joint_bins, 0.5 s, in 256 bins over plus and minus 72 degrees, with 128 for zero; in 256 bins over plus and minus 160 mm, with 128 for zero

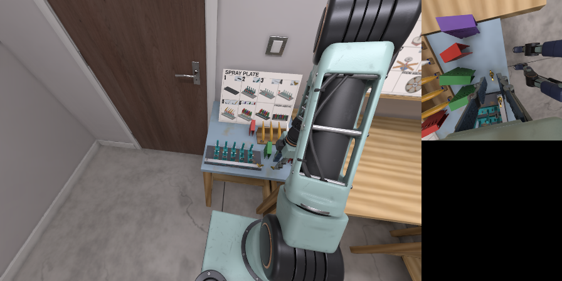R joints -3 38 -20 125 33 23 40, 405 -97 61, 0 0 -100, -99 -11 0, 30. Torso joints 434. Base. Camera -8 149 741, 57 11 -81, 19 -98 0

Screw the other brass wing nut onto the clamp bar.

133 136 135 127 133 120 125 55 128 128 128 128
